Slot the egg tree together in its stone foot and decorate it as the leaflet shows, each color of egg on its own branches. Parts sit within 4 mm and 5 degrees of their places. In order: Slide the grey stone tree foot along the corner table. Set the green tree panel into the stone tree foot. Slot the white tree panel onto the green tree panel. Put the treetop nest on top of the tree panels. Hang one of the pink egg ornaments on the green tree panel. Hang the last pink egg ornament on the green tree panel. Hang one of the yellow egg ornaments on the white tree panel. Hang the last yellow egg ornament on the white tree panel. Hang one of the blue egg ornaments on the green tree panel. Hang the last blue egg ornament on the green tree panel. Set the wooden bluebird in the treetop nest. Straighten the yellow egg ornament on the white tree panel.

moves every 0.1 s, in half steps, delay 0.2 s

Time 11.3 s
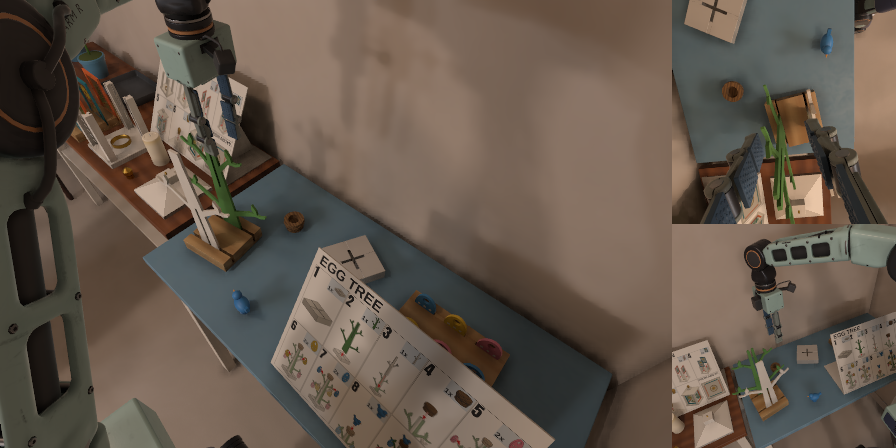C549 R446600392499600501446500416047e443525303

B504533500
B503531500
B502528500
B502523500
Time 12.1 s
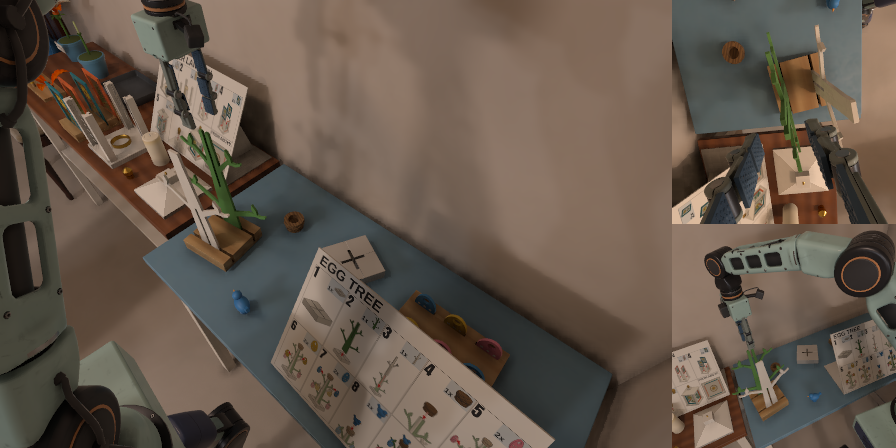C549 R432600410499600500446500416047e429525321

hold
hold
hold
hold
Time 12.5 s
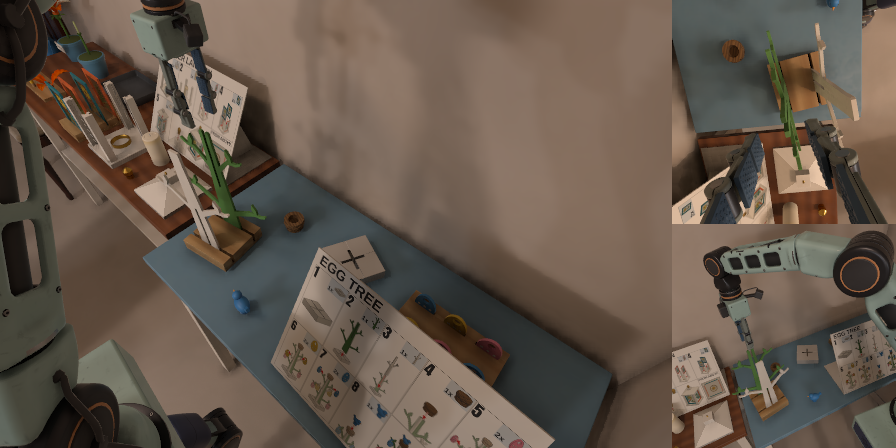C549 R432600409499600501446500416047e429525321

hold
R499516498
R499534498497500499500
R500552500
R500562500
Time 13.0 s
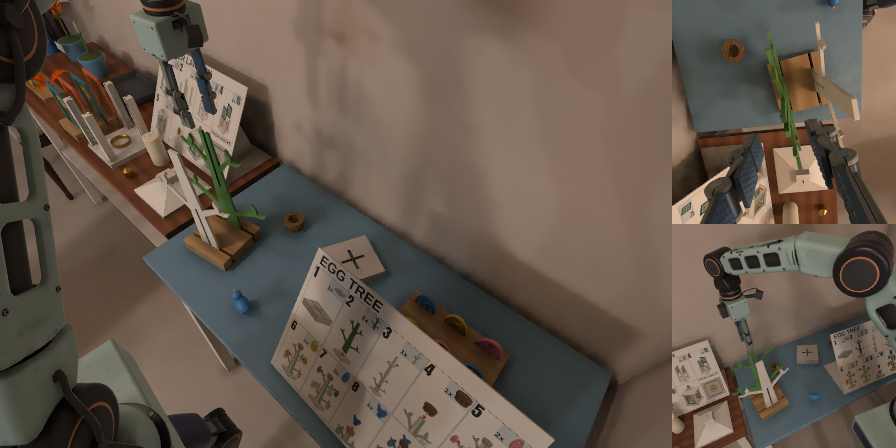C549 R432602409499600500446500416047e429526322

R502568499
R500568500
R500562500
R500552500500502500484
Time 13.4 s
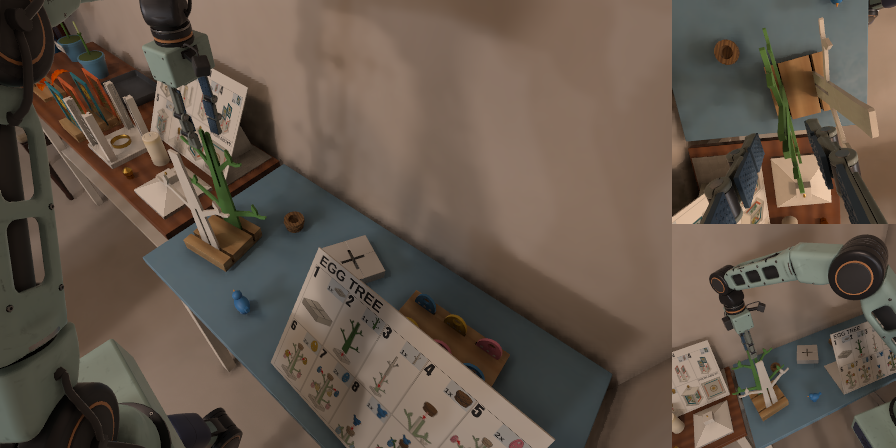C549 R432616409499600499446499416047e429527324

R500538500
R500528500
R500516500
hold
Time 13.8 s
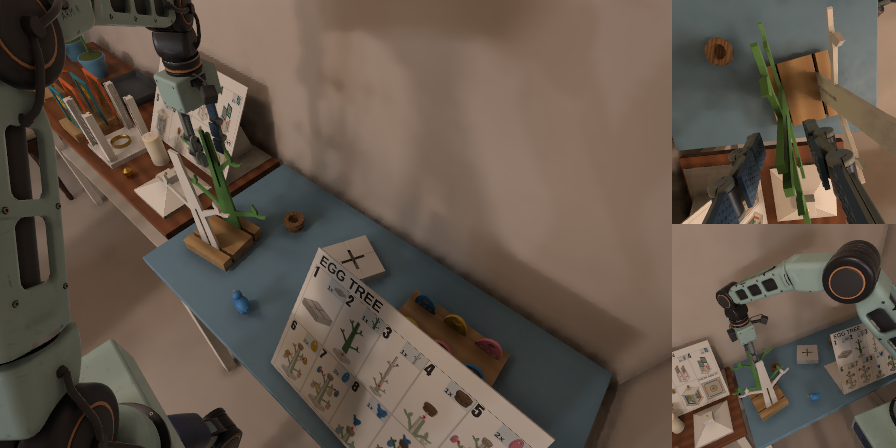C549 R432626409499600499445499416032e429529326

hold
R500498500500500500470
hold
hold
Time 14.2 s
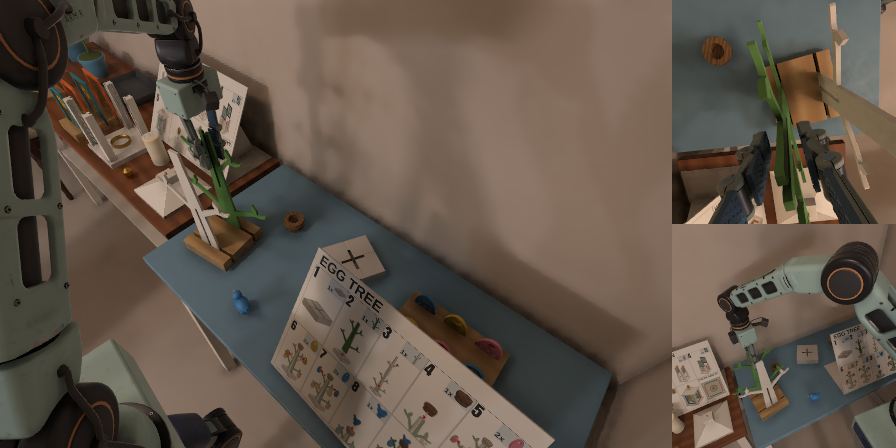C549 R432628409499600499445499416031e429529327

hold
hold
hold
R500496500
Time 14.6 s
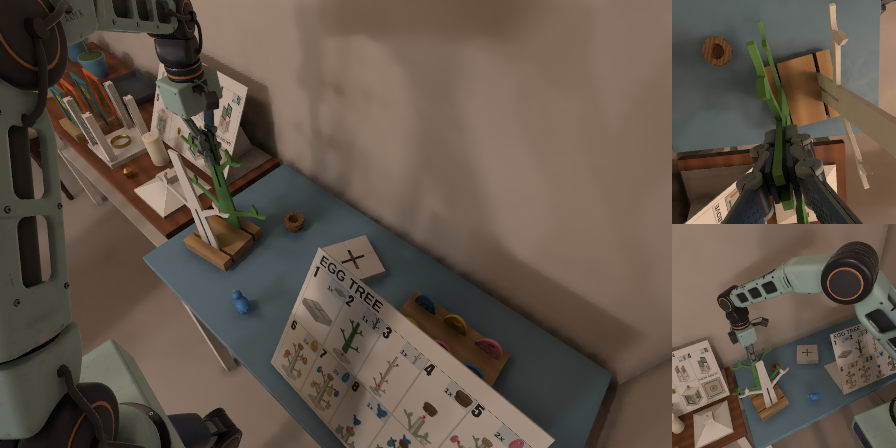C549 R432628409499600499445499416006e429529327

R500478500
R500456500
R499432498
R499422498
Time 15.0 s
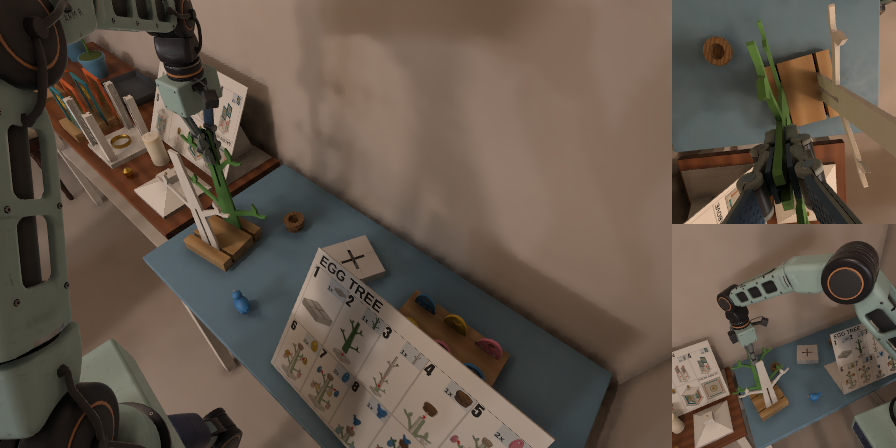C549 R432624409499600499445499416005e429528325

R499430498
R500450500
R501474502
hold
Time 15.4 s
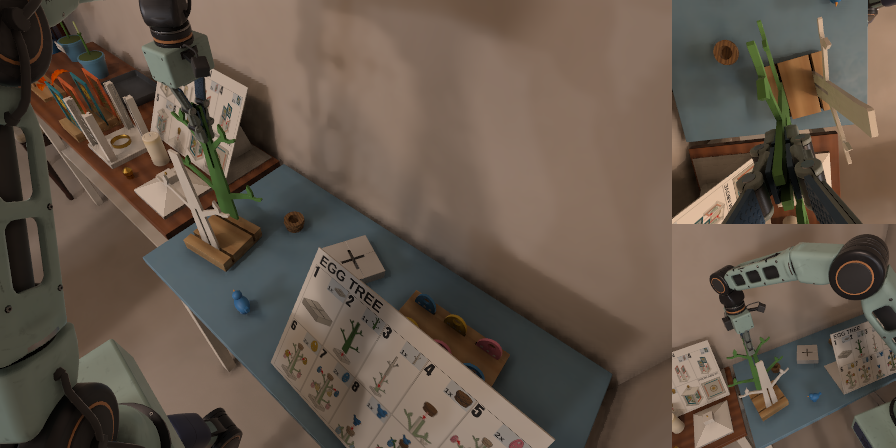C549 R432611409499600499445499416005e429526323

hold
hold
R502480499
R509460496500504500500
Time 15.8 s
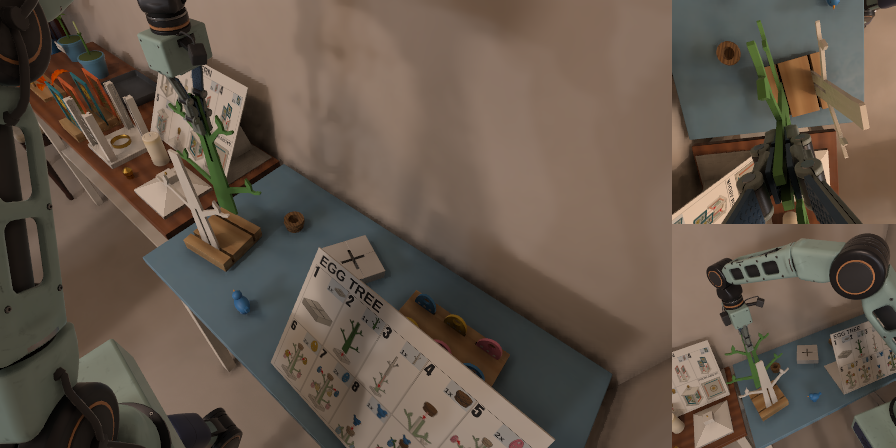C549 R432607409499600499445499416005e429526323

R536454487501510502500
R566462475501514502500
R589478469500518500500
R597496467499520498500
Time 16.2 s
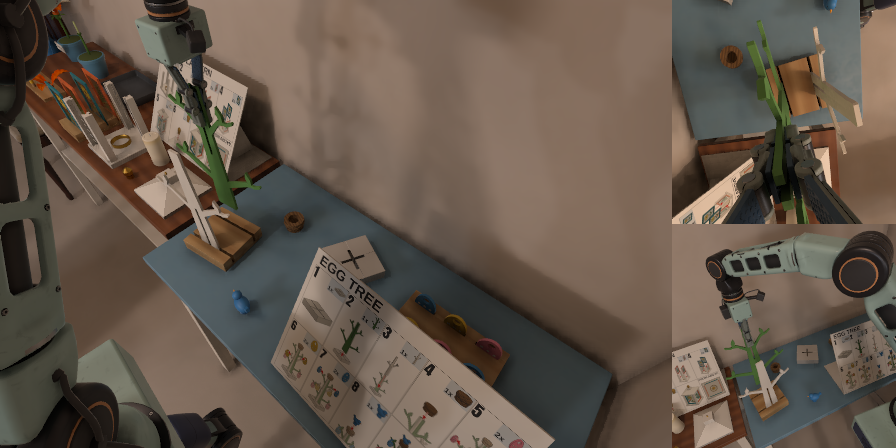C549 R435601408499600499443499418005e430525321

R599506466499520498500
R601506465500522500500
R603502465500524500500
R601500465499526498500
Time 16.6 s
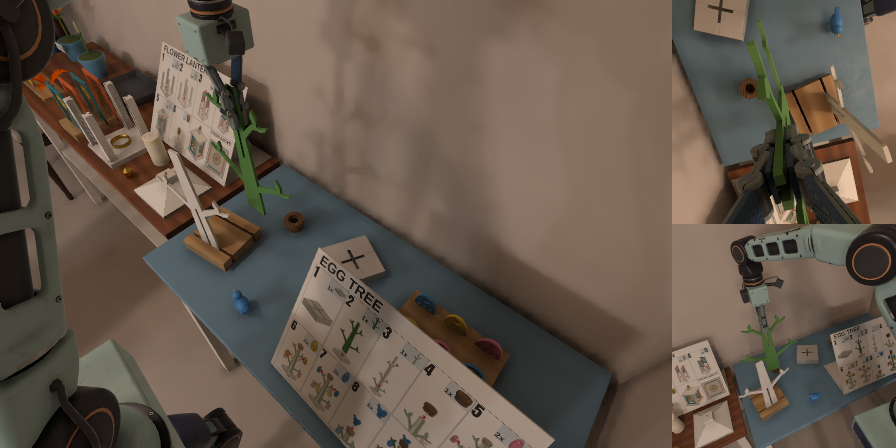C549 R458599400499600500430499429005e438521315

R598498465499524498500
R598494465499524498500
R601490465499524498500
R601490465499522498500
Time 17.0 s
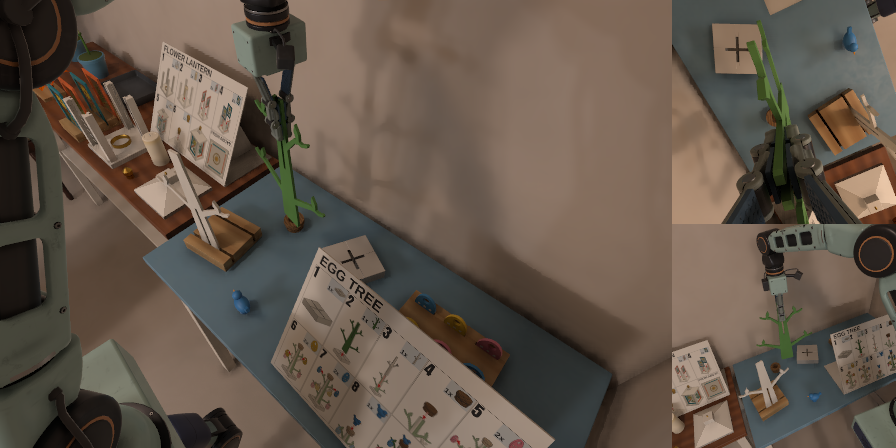C549 R480599392499600500418499443005e444521313

R599494466502520499500
R595502466502518499500
R577520475499516498500
R552538484499512498500
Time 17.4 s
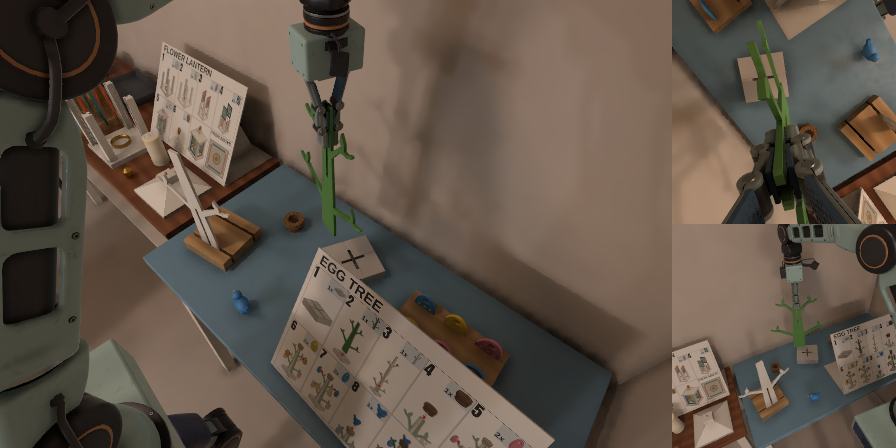C549 R499597385499600500411499455005e449522313

R527544492499508498500
R507534497
R499520498
hold
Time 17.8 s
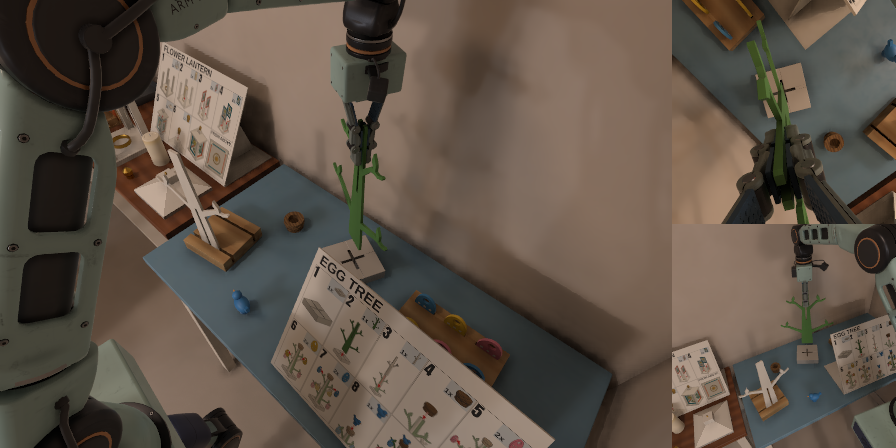C549 R511605381499600500407499464005e455525315

hold
hold
R499518503
R498536505
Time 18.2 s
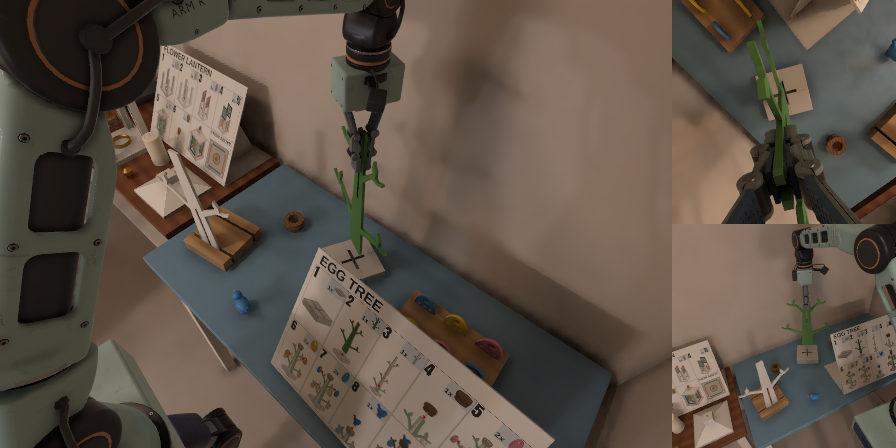C549 R511607381500600500407500464005e454525315

R496552506
R496554506
R497546504
R498534501
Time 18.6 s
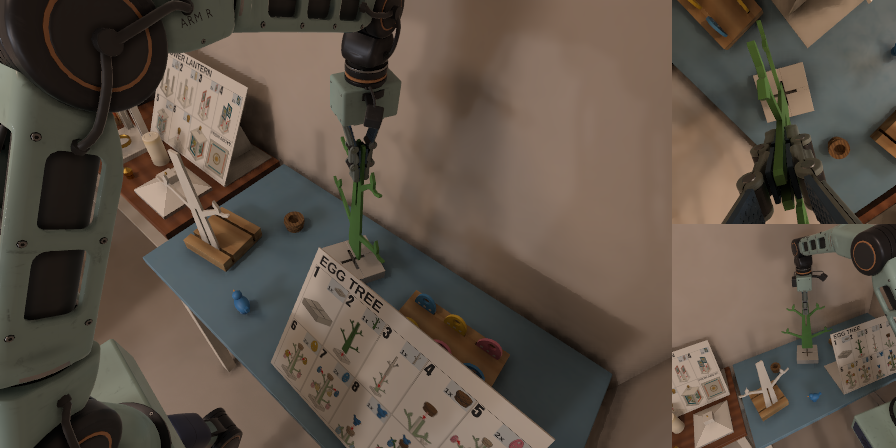C549 R511617382500600500407500464005e455526317

R500518500
hold
hold
hold
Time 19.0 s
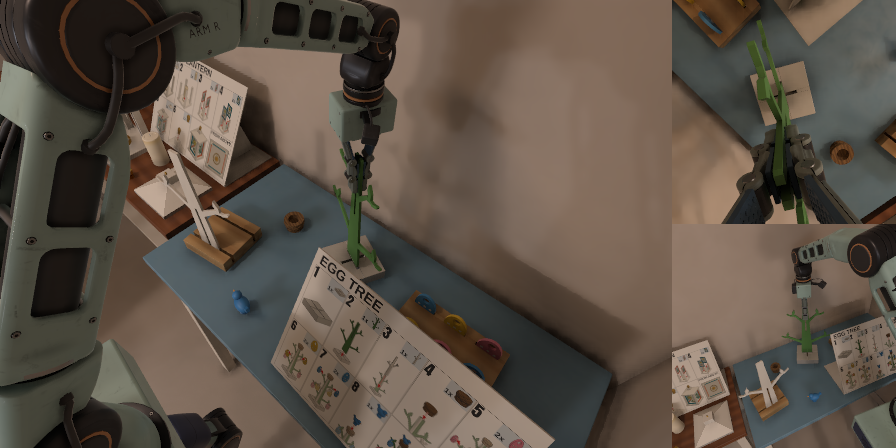C549 R510621382500600500407500464005e455527318

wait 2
R501500497
R500504496
R501510497
R500514500
R500520500
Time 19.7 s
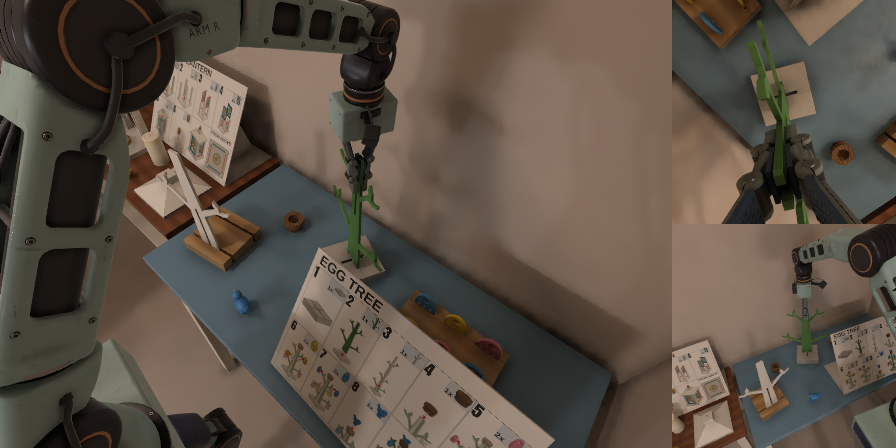C549 R511622382500600500407500464005e455527318

R500524500
R500522500
R500514500
R500508500
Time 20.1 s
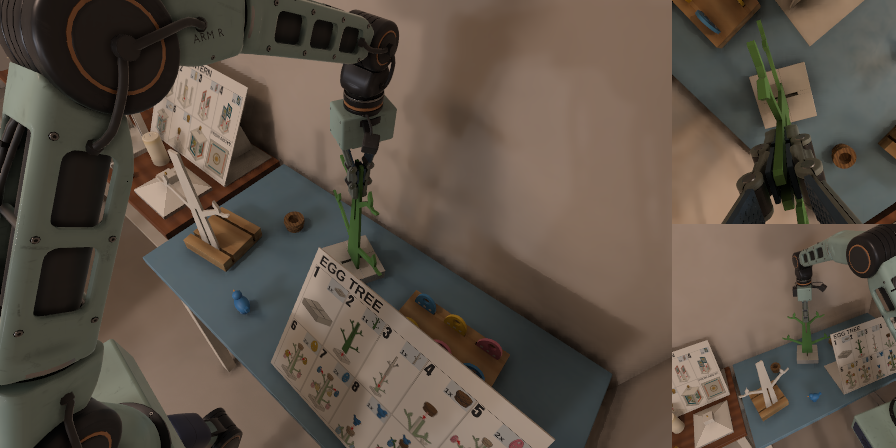C549 R511626382500600500407500464005e456528319

hold
hold
R500500500
R500498500500500500524
hold
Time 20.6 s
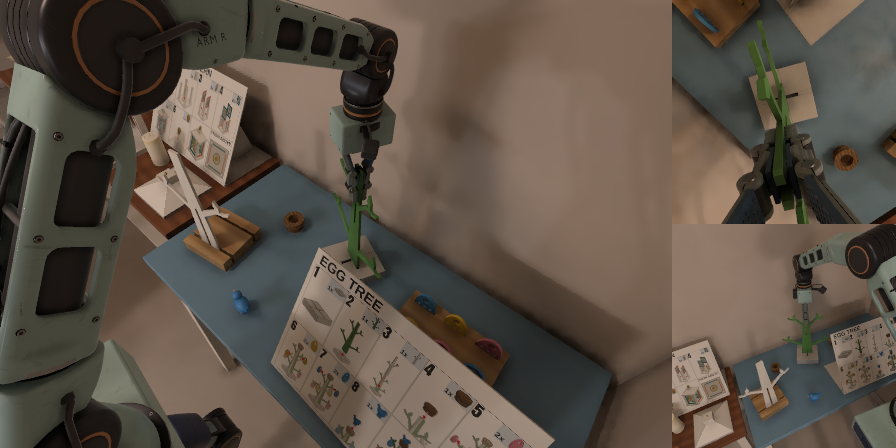C549 R511628382500600500407500464005e456528319

hold
R500500500
R500496500
R500480500
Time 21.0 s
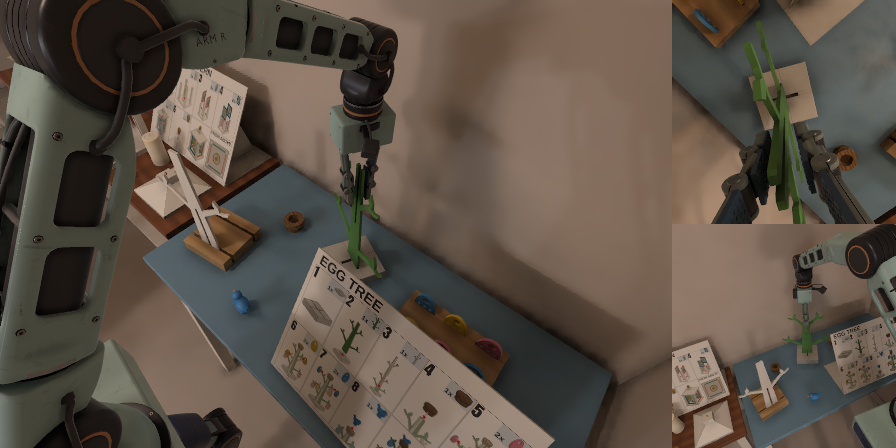C549 R511627382500600500407500464030e456528319

R500456500
R500430500
R498412501
R496400502
